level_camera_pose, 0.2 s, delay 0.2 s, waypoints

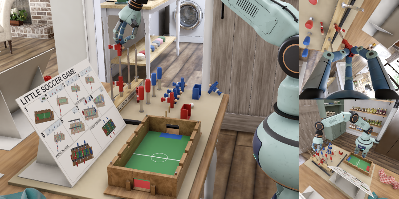R -126 355 1489, -40 91 13, -87 -42 27, 8, tips 0 -8 146, 13 6 147, -12 5 146. Base. Camera 661, -1 39 92, 100 2 0
R469589622460591513413458527008t500500500i500500500m500500500 B500500500

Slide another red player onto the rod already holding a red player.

R469599622460591513413458527000t500504498i487496494m513495493
